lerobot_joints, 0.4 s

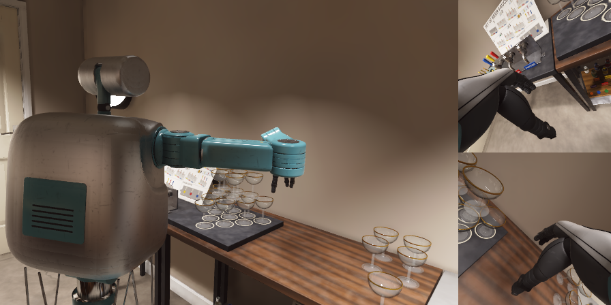R joints 97 97 -87 115 63 -67 51, 431 -516 233, 1 -1 -100, 89 -45 1, 96, tips 16 -10 124, 21 103 125, 4 103 125. L joints 39 35 -68 142 8 -107 74, 347 115 91, 0 0 -100, -100 0 0, 88, tips 15 5 124, 21 -98 125, 4 -98 125. Torso joints 313. Base. Camera -773 -573 555, 96 22 -16, 23 -97 4
{"right_j1.pos": 97.3, "right_j2.pos": 96.5, "right_j3.pos": -87.4, "right_j4.pos": 115.4, "right_j5.pos": 62.7, "right_j6.pos": -67.4, "right_j7.pos": 50.9, "right_grip.pos": 100, "right_thumb_x.pos": 15.6, "right_thumb_y.pos": -10.0, "right_thumb_z.pos": 123.7, "right_index_x.pos": 21.4, "right_index_y.pos": 102.6, "right_index_z.pos": 125.0, "right_middle_x.pos": 3.7, "right_middle_y.pos": 102.9, "right_middle_z.pos": 125.4, "left_j1.pos": 39.0, "left_j2.pos": 35.3, "left_j3.pos": -67.7, "left_j4.pos": 141.8, "left_j5.pos": 8.5, "left_j6.pos": -106.8, "left_j7.pos": 74.2, "left_grip.pos": 92, "left_thumb_x.pos": 15.2, "left_thumb_y.pos": 4.8, "left_thumb_z.pos": 124.3, "left_index_x.pos": 21.1, "left_index_y.pos": -98.2, "left_index_z.pos": 125.3, "left_middle_x.pos": 4.2, "left_middle_y.pos": -98.3, "left_middle_z.pos": 125.2, "t1.pos": 313.3, "forward.pos": 0.0, "left.pos": 0.0, "turn_left.pos": 0.0}

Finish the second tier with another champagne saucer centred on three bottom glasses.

{"right_j1.pos": 99.0, "right_j2.pos": 111.9, "right_j3.pos": -93.0, "right_j4.pos": 116.3, "right_j5.pos": 64.6, "right_j6.pos": -60.5, "right_j7.pos": 42.6, "right_grip.pos": 100, "right_thumb_x.pos": 15.6, "right_thumb_y.pos": -10.0, "right_thumb_z.pos": 123.7, "right_index_x.pos": 21.3, "right_index_y.pos": 102.5, "right_index_z.pos": 125.0, "right_middle_x.pos": 3.7, "right_middle_y.pos": 103.0, "right_middle_z.pos": 125.4, "left_j1.pos": 38.9, "left_j2.pos": 35.3, "left_j3.pos": -67.8, "left_j4.pos": 141.6, "left_j5.pos": 8.3, "left_j6.pos": -106.6, "left_j7.pos": 74.2, "left_grip.pos": 92, "left_thumb_x.pos": 15.4, "left_thumb_y.pos": 5.0, "left_thumb_z.pos": 124.3, "left_index_x.pos": 21.0, "left_index_y.pos": -98.3, "left_index_z.pos": 124.8, "left_middle_x.pos": 4.2, "left_middle_y.pos": -98.5, "left_middle_z.pos": 125.2, "t1.pos": 314.5, "forward.pos": 0.0, "left.pos": -0.1, "turn_left.pos": 0.0}
